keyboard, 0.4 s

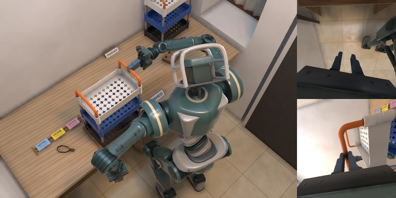R -82 1205 966, -73 0 -68, -1 100 0, 13. L -150 1677 567, 0 100 0, 89 0 46, 27. Base. Camera 2317, 1 84 55, 100 -1 0

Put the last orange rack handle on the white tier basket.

R> f13 s1 x13
